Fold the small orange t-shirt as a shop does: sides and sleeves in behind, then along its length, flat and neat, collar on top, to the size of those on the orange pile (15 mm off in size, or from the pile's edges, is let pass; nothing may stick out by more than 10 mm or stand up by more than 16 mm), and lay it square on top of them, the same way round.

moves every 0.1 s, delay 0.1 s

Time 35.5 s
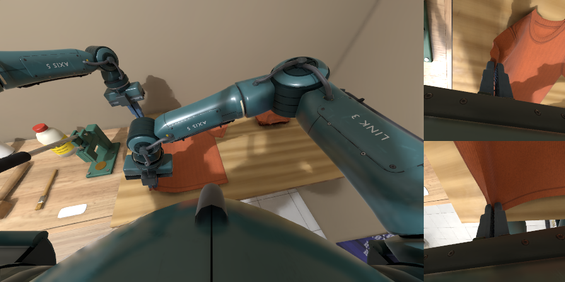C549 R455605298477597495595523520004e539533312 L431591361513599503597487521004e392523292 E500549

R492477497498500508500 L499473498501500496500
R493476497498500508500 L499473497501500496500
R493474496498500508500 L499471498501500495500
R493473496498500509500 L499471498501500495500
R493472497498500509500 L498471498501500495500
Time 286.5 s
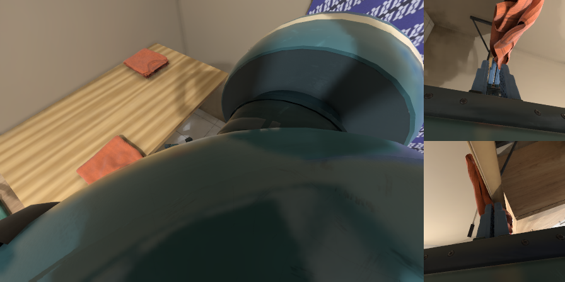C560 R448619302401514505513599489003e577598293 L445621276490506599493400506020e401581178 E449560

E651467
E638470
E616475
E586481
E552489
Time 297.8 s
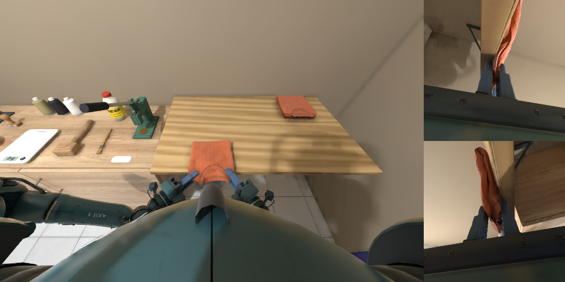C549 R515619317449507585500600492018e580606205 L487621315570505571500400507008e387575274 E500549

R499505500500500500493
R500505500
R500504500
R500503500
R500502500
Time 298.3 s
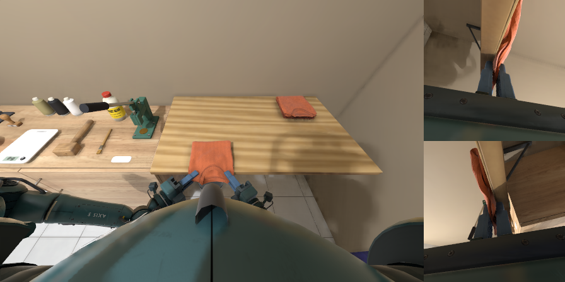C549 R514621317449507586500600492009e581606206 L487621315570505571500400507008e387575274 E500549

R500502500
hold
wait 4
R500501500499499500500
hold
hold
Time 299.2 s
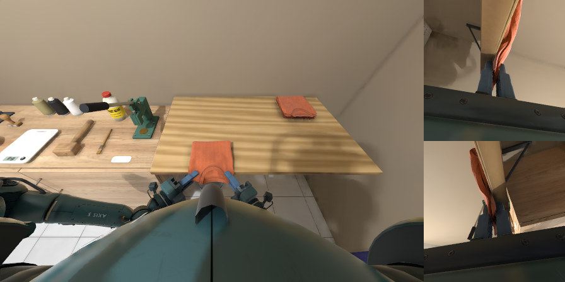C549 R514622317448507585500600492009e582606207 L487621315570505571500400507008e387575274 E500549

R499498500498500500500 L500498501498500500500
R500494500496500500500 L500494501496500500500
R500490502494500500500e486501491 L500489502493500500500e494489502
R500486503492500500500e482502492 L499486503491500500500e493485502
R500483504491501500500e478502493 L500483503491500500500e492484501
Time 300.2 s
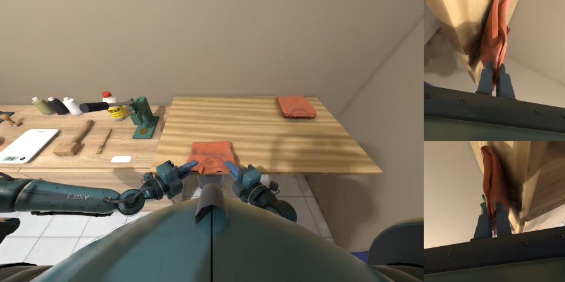C549 R514608319448526581500595469008e568608205 L487608318570522567500405531008e381563275 E500549

R500479510492500500500e489511527 L500479510492500500500
R500480510493500500500 L500480511492499500500
R499480511493500500500 L500480511493500499500
R500481512494500500500 L500480511495500499500
R500481513495500500500 L500480512495500500500
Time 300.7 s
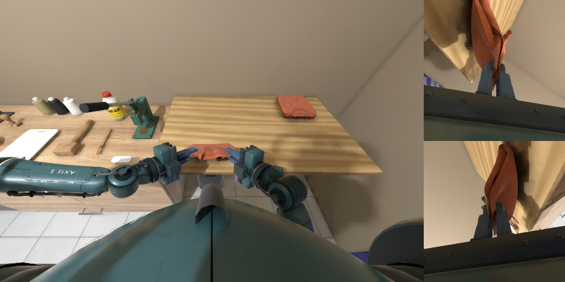C549 R514597324448538577500590456008e560614220 L487596324571532563500411545008e379551277 E500549

R499481513496500500500e498504539 L501480513496500500500
R499481514496500500500 L500481514496500500500
R500482514496500500500 L500482515496500500500
R500481513497500501500 L500481514
R500480512 L500480512498499500500
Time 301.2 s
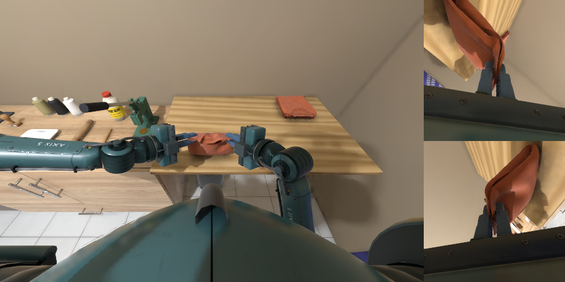C549 R514586332449544573500586449008e557616240 L487586331571537561500414552008e380540280 E500549

R500478512499500500500 L500477511
R500476511 L500475511500500500500
R500474510 L500474510
R500474508 L500474509
R500479506e504490527 L500479507e504476498
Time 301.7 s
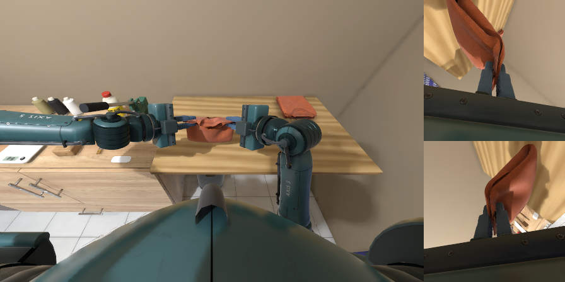C549 R514574338448545573500585447008e555612259 L487573337570537560500415553008e381528281 E500549

R500485505e509492520 L500485504e504481499
R500493503e506496511 L500493502e502490499
L500498501
hold
hold
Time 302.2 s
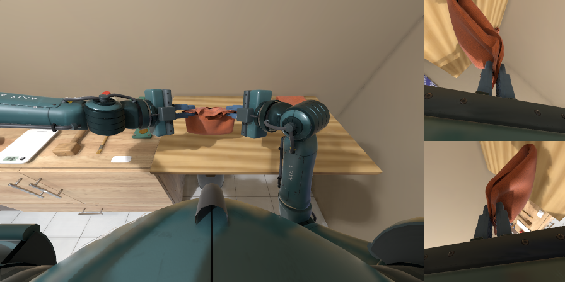C549 R514567340449545573500585447008e556609268 L487566339570538560500415553008e382520280 E500549

hold
hold
hold
hold
hold
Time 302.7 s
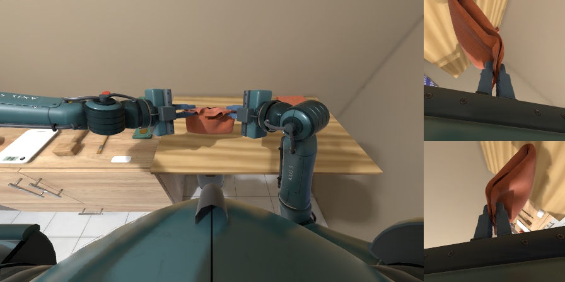C549 R514567340449545573500585447008e556609268 L487566339570538560500415553008e383520280 E500549

hold
hold
hold
hold
hold
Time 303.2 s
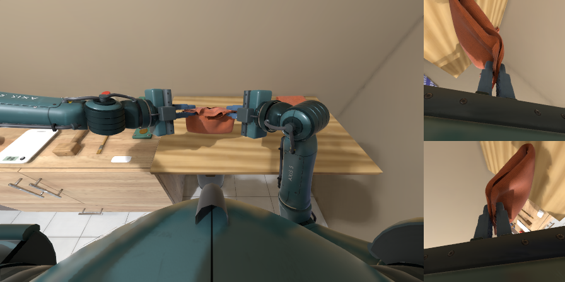C549 R514567340449545573500585447008e556609268 L487566339570538560500415553008e383520280 E500549

hold
Re514498503
R500500500500499500500e535494509
R500500500e547490513 L500500500
Re550485514
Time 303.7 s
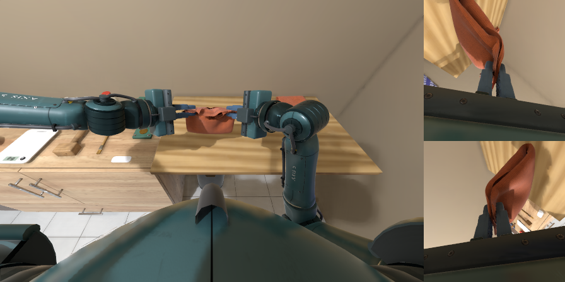C549 R514567340448545573500585447008e563608270 L487567339570538560500415553008e383520280 E500549

Re548481513
R500500499e546477512
R499500499e544473512
Re540470512
Re537468511
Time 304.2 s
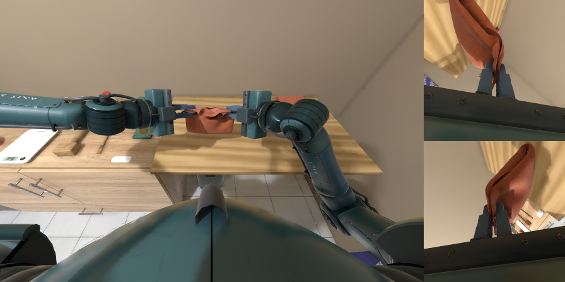C549 R514567340449545573500585447008e589597277 L487567339570538560500415553008e382520280 E500549

Re534467510
R500500499e530465510
Re527464509
R500500500499499500500e523464508
Re520464507
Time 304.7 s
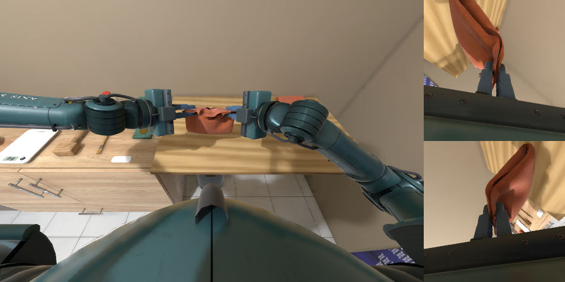C549 R514567340449545573500585447008e606578283 L487566339570538561500415553008e382520280 E500549

Re517464506
R500500499e514465505
Re511466505
Re510468504
Re505477503
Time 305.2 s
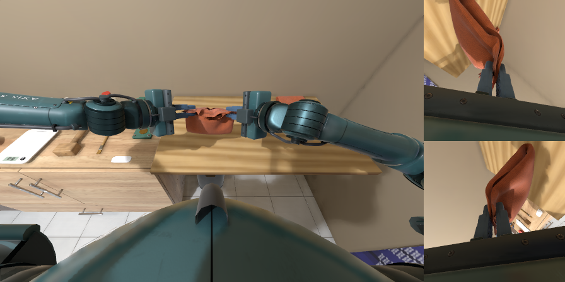C549 R514567340449545573500585447008e614560286 L487567339570538561500415553008e382520280 E500549

R500500500
hold
hold
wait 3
B501500499
B508499495
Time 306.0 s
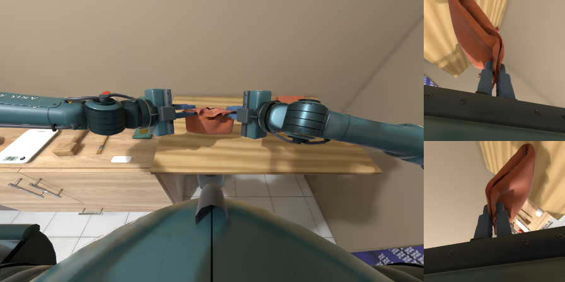C549 R514567340448545573500585447008e615554287 L487566339570538560500415553008e382520280 E500549

B521496486
B535493477
B546490469
B553489464
B557488461
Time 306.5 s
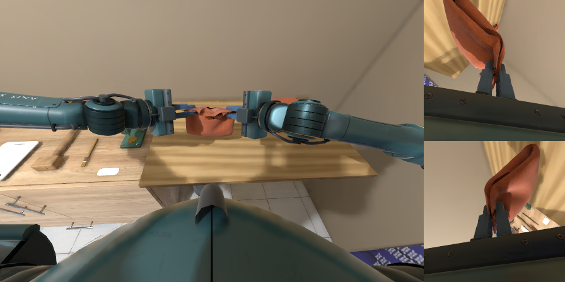C549 R514567340449545573500585447008e616554287 L487566339570537561500415553008e383520280 E500549

B557488461
B554488464
B545490469
B534493477
B520496486
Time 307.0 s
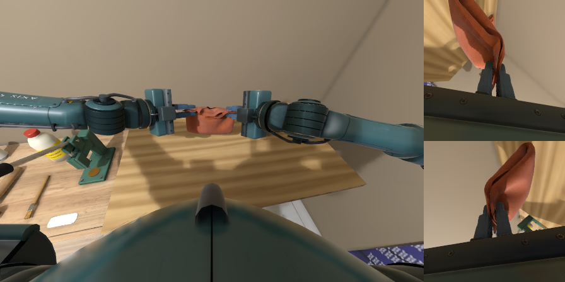C549 R514567340448546572500585447008e615554286 L487567339570538560500415553008e382520280 E500549

hold
hold
hold
hold
hold
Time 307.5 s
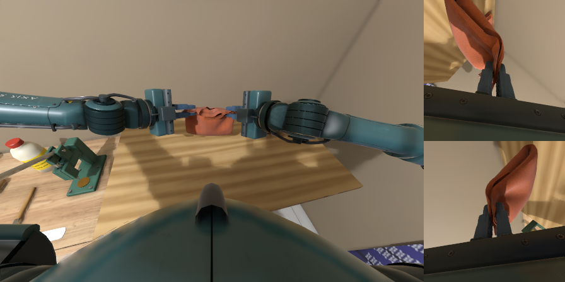C549 R514567340448545573500585447008e616554287 L487566339570537561500415553008e383520281 E500549

hold
hold
hold
hold
hold
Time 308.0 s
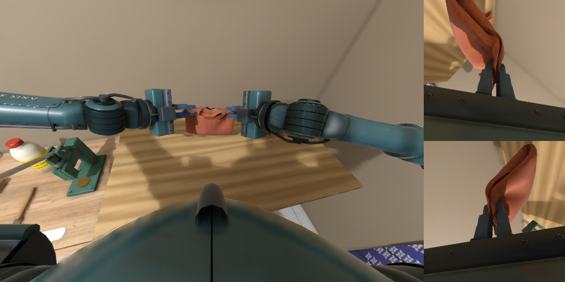C549 R514567340448546573500585447008e615554287 L487566339570538561500415553008e382520280 E500549

hold
hold
hold
hold
hold
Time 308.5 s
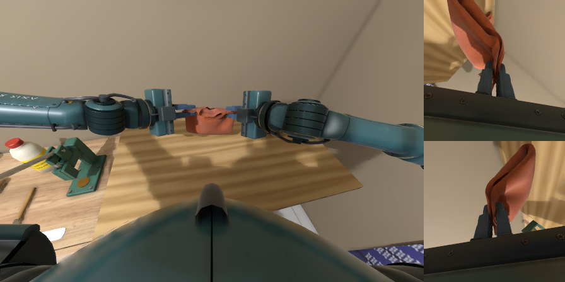C549 R514567340448546573500585447008e615554287 L487566339570538561500415553008e382520280 E500549

hold
hold
hold
hold
hold
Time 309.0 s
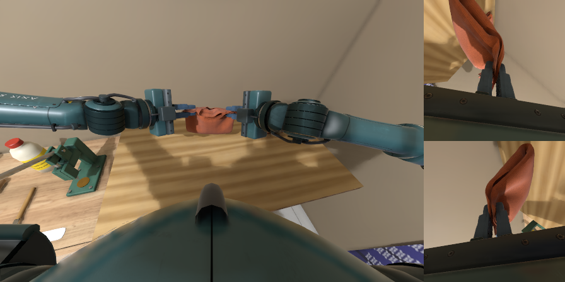C549 R514567340448546573500585447008e615554287 L487566339570538561500415553008e382520280 E500549

hold
hold
hold
hold
hold
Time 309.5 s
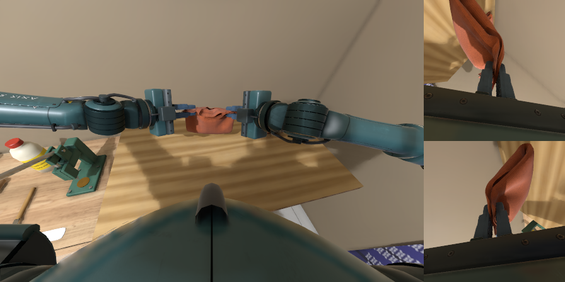C549 R514567340448546573500585447008e615554287 L487566339570538561500415553008e382520280 E500549

hold
hold
hold
hold
hold
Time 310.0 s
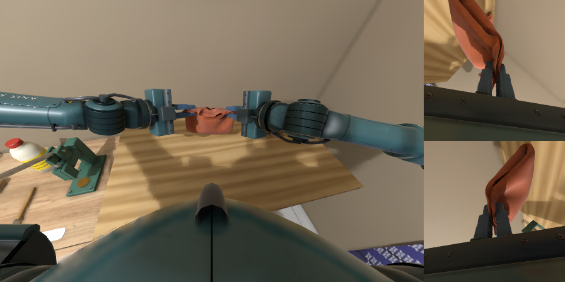C549 R514567340448546573500585447008e615554287 L487566339570538561500415553008e382520280 E500549

R504500503 L504500503
R509500507501499500500 L508500507501499500500
R514501512 L513501511
R516501515501499500500 L517501513501499500500
R518501517501498500500 L519500515501498500500
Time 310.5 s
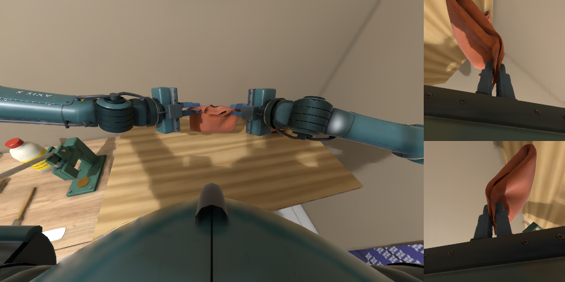C549 R518567344448545573501585448008e618553284 L491567343570537562499415552008e385521284 E500549

R521501519502498500500 L520501517501498500500
R524501521502498500500 L523501519502498500500
R525501523501498500500 L525501520502497500500
R527501525501497500500 L527500522501497500500
R529501525501497500500 L528500523501497500500
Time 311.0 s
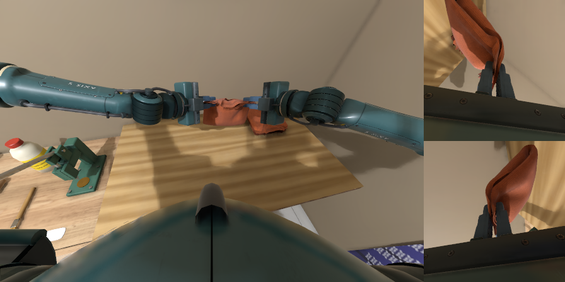C549 R530568355445543571503587450008e624550276 L504567353567535566497413549008e398521296 E500549

R530501526502497500500 L529501523501497500500
R530501527502497501500 L529501523502497500500
R529501526501498500500 L528500523502497500500
R528500525501498500500 L527501522501497500500
R527501524502498500500 L525501521501497500500
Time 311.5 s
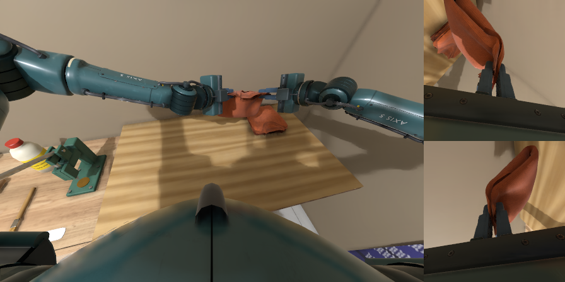C549 R546568369440541569506588453008e626545273 L520568366563533570495412547008e416522307 E500549

R527501524502498500500 L525501521502497500500
R526502524501498500500 L526501521502497500500
R526503524501498500500 L526501521501497500500
R526503524502498499500 L526501521501498500500e533508506
R525502523502497499500 L525501521502498501500e531509504
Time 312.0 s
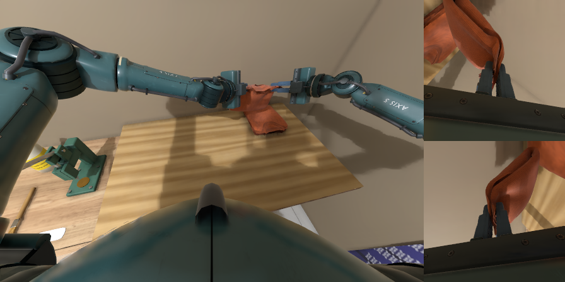C549 R560569382437539567507589455008e625548276 L534568377559532574492411545008e433524312 E500549

R524502522 L523501520502498501500
R523502521501498500500 L522501519502498500500
R520502519 L519501517501498500500
R517502518501499500500 L517501516501498500500
R515501516502499500500 L515501515502498500500
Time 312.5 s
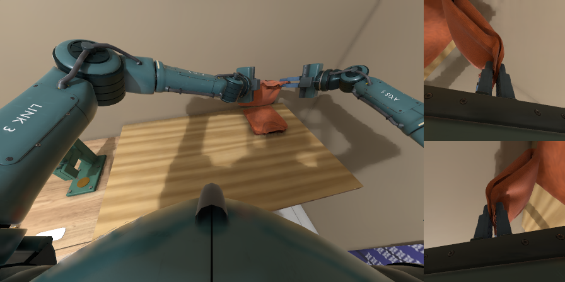C549 R572570394434537565509590458008e619553282 L546569388556530577491410542008e450528313 E500549

R514501515502499500500 L513501513
R511501513501499500500 L510501511501499500500
R507501509 L507501508501499500500
R504500505 L504500504
hold
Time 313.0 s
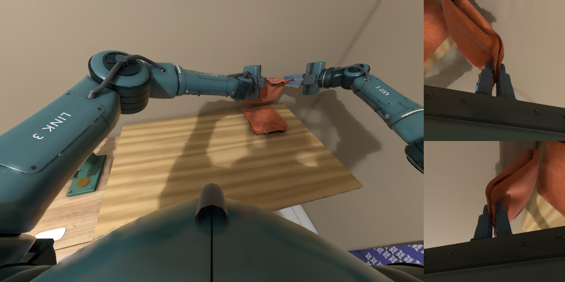C549 R578570400432535565509591460008e613554289 L552570394554529579491409540008e461531311 E500549

L500500500500499500500
hold
L500500500
hold
hold
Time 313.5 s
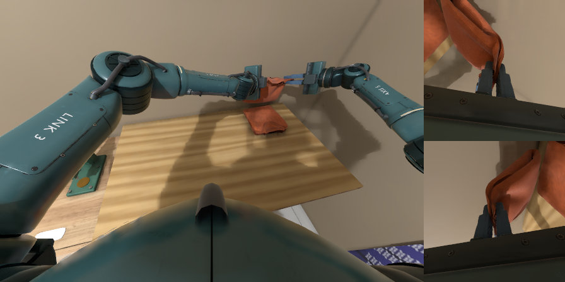C549 R578570400433535565509591460008e612554290 L552570394554529579490409540008e462532311 E500549

R500500499 L500499499
R500500498 L499499499
R500500499500499500500 L499500499
hold
hold
hold
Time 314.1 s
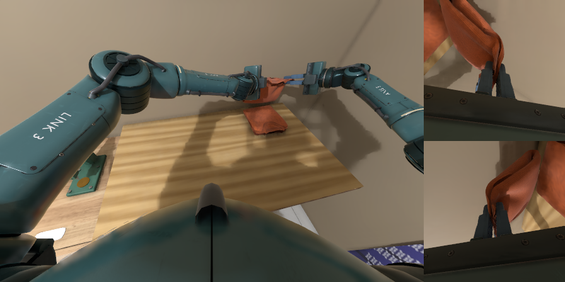C549 R578570400432535564510591460008e612554290 L552570393554529579490409540008e461531311 E500549

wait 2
R499503503 L500502504
R499506507 L500505507
R500508510 L500508509
R500509509 L499510509
R500510506 L499510506
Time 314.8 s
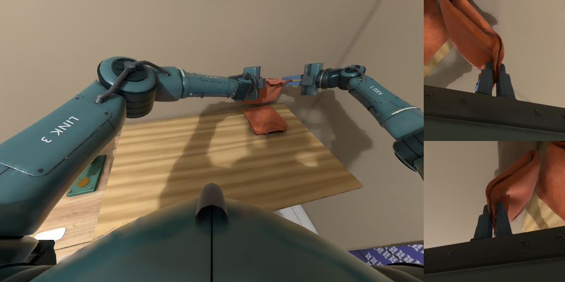C549 R578573403432535564509591460008e609555292 L552572396554529579490409540008e463534311 E500549

R500510503 L499509503
R499509501 L500508501
R500508500 L500507501
R501507498499501500500 L501507498499500500500
R501506495498501499500 L502507494498500500500
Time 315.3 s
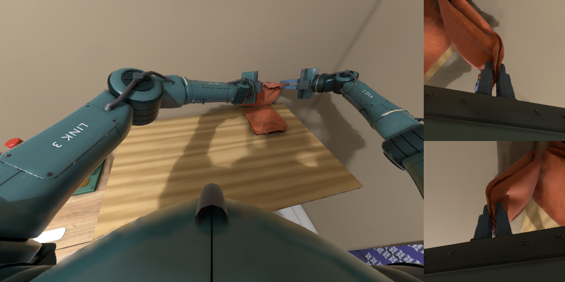C549 R578578404432535564509591460008e607557294 L552577398554529579490409540008e465538311 E500549

R502505491497500499500 L502506491497500499500
R503506489496500499500 L502505489496500499500
R503508487496500499500 L503507487496500499500
R504509485496500499500 L503509486496500499500
R503508486496499500500 L503509487496500499500
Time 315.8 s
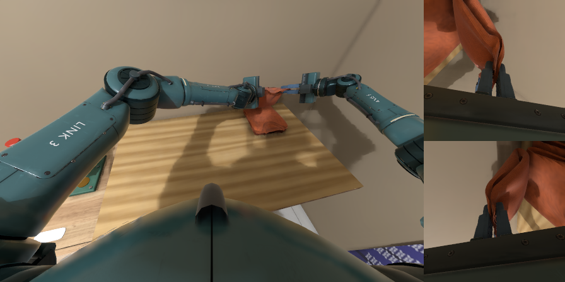C549 R579581399433540563511588454008e611557290 L553581392554533577489412546008e463537311 E500549

R502507488497499500500 L502507489
R501505493e506497495 L502504493499500500500
L501502498499500500500
hold
hold
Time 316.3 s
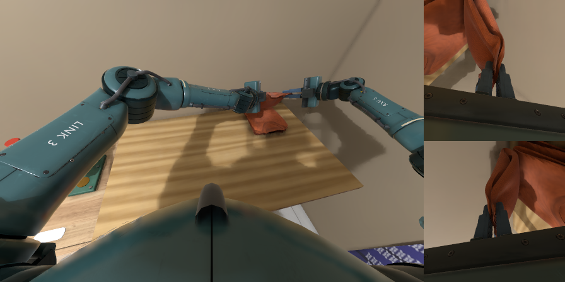C549 R580583395433543561511587452008e615557286 L554583388554535576489413548008e462537311 E500549

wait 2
R500501499 L500502498
R500502497499500500500 L501504496
R500504495 L502507493499500499500
R500506493499500499500 L502509491
R501508492 L502511490499500500500
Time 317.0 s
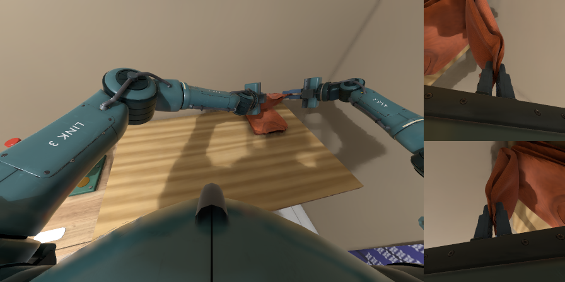C549 R580584394433543560511586451008e616557285 L554585387555536576488414549008e462539312 E500549

R502508491499500500500 L502511490499500500500
R501509491499500500500 L503512490
R502509492499500500500 L502511491499500500500
R502510492499500500500 L502511491498500500500
R502512491 L502512491
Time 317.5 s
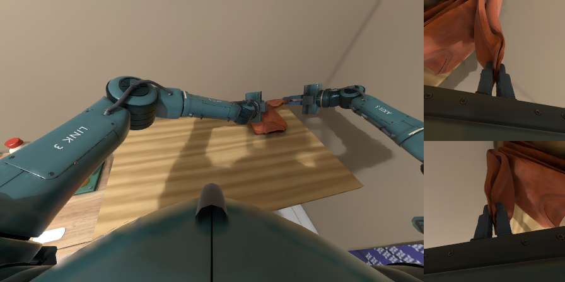C549 R581589389433544560512586450008e618558281 L556591381555537575488414550008e462542312 E500549

R502513491499500500500 L502513492
R502512491 L502512493
R501511492 L502512493
R501512493 L502511493
R502512494 L501512494
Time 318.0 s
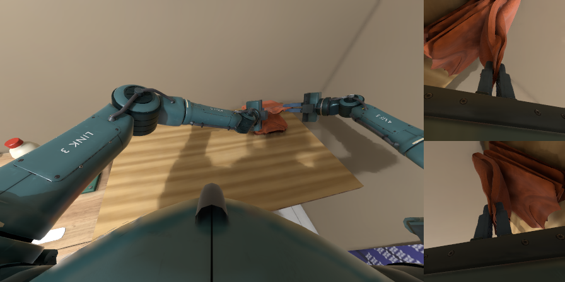C549 R582596384433545559512585449008e620560277 L557597377555537575488415551008e462546311 E500549

R502512495 L501512494
R501511496 L501511495
R501510496 L501510496
R501510496 L501510497
R501510496499500499500 L501510497
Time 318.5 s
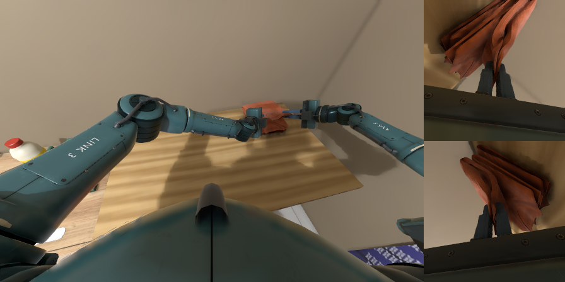C549 R583602382433545559512585449008e621563275 L557603374555537575488415551008e462551310 E500549

R500510496 L501510497
R500509497 L500509497
R501507498 L500507498
R500505498 L500505498
hold
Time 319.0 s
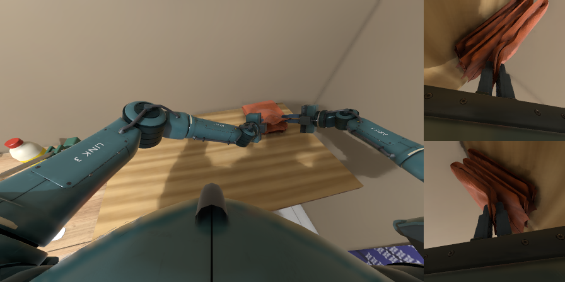C549 R583606380434546559512585448008e621565274 L558608372555537575488415551008e463554309 E500549

L500501500
hold
hold
R501500500500500500505 L500500500500500500505
L500499500
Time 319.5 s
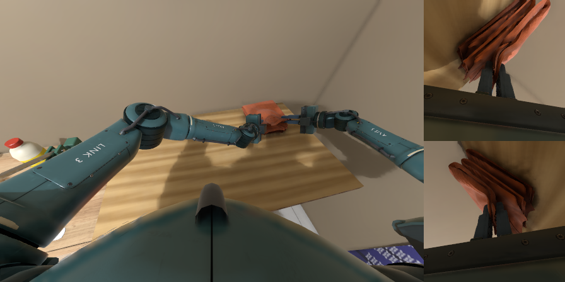C549 R583607380434546559512585448008e621565274 L558609372555537575488415551008e463555309 E500549

R500501500500500500507 L500499501499500500508
hold
R500502500
R500501501 L500500501
R500500500
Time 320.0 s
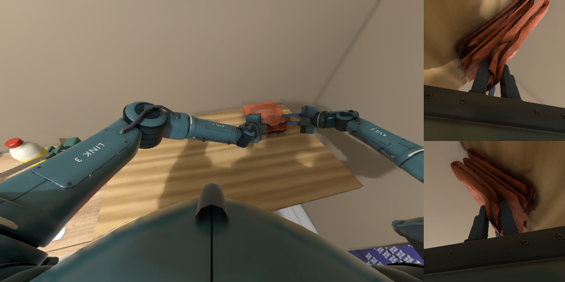C549 R583607380434545559512585449020e621565274 L558608372555538575488415552020e463554309 E500549

L501499499
R500500498 L501500498
R501501497 L501500496
R501502495 L501501495
R502502493 L501501494
R502502492 L502502493
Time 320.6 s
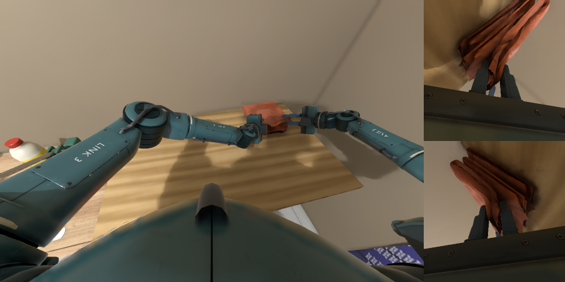C549 R583606379434545560512585449020e621565273 L558608371555538575488415552020e463554309 E500549

R502502492 L502502492
R502502492 L502501492
R502502491 L502501492
R502502491 L503501492
R502502491 L503501491
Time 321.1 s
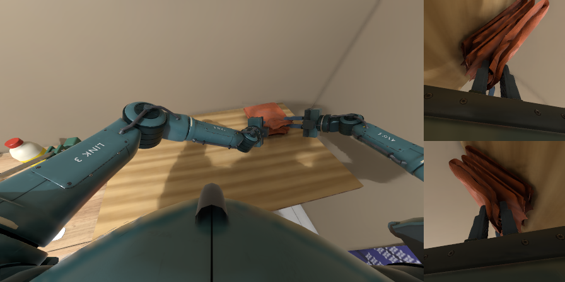C549 R584607375434545560512585449020e624564269 L559608367555538575488415552019e463554310 E500549

R502502491 L502501491
R502502491 L502501491
R502501491499500500500 L502501492
R502501490498500500500 L503500491
R503501490 L503500490499500499500e498505499
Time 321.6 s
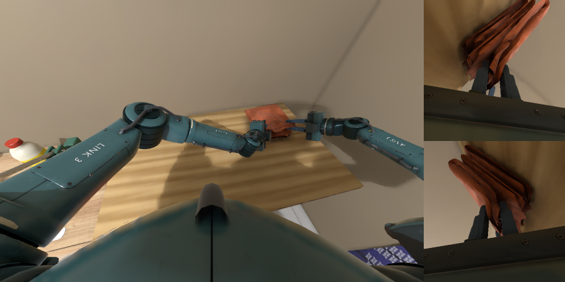C549 R585607370434545560512585449020e626563265 L560609362555538575488415551019e463555309 E500549

R502500490 L503500490e498504499
R503500489499500500500 L502500491499500500500
R503497488498500499500 L503496488498500500500
R503493487497499499500 L504493487497500499500
R502490489 L503491489
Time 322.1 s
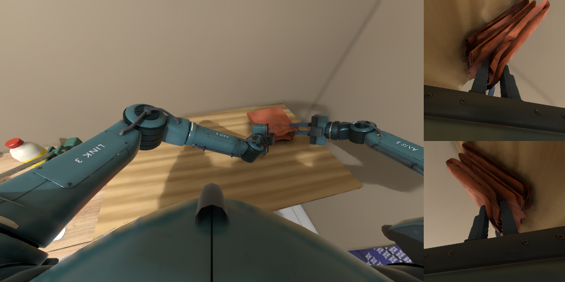C549 R587607364434547559512584446020e629560260 L561608356555539574487416553020e463555309 E500549

R502490492498500500500 L502491492498500500500
R502494495 L501494495
hold
hold
hold
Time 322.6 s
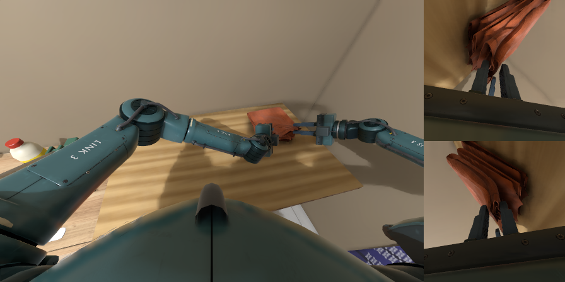C549 R588603360434549557513582444020e631556257 L562605353555541573487418556020e463553310 E500549

hold
R500500501500500500505 L500500501500500500506
R499499502500500500517 L500500502500500500518
R499499504 L500499503
R499499504499500500518 L499499504499500499517
R499499504498500500500 L499499505
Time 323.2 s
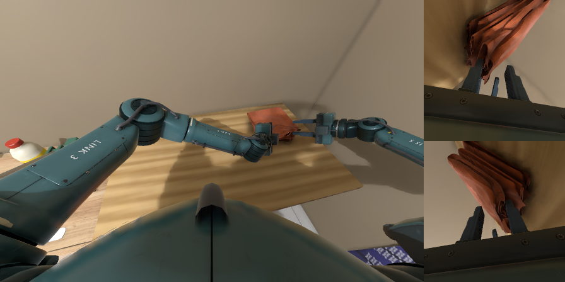C549 R587603361434549557513582444042e631556258 L562605354555541573487418556042e463552310 E500549

R498499505498500499512 L499499505498500500511
R499499504 L499498504
R500500503499500500500 L499500503498500499500
R500500503498500500500 L499500502498500499500
R499500502498500500500 L500500501498500500500
